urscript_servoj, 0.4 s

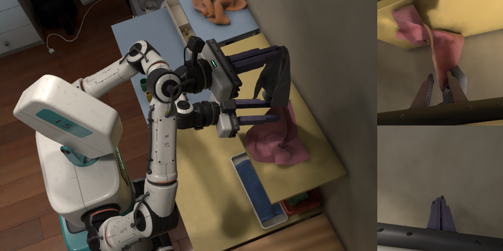R joints 147 17 -83 57 76 -76 39, 577 -122 786, 98 7 -20, 7 -100 0, 2. L joints 115 -2 -78 80 -137 81 72, 603 -121 514, 94 -18 -28, 19 98 0, 36. Torso joints 302. Base. Camera 267 -600 1515, 9 46 -88, 93 -35 -9
servoj([2.5605, 0.2978, -1.4559, 0.9874, 1.3211, -1.3334, 0.6754]) # right
rq_move(251) # right
servoj([2.0139, -0.0288, -1.3558, 1.3923, -2.3902, 1.4214, 1.2594]) # left
rq_move(183) # left
set_torso([0.302])
set_base([0.000, 0.000, 0.0000])

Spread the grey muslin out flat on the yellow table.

servoj([2.5603, 0.2975, -1.4563, 0.9874, 1.3203, -1.3333, 0.6763]) # right
rq_move(254) # right
servoj([2.0098, -0.0435, -1.3628, 1.3549, -2.3967, 1.4064, 1.2519]) # left
set_base([0.000, 0.000, -0.0003])
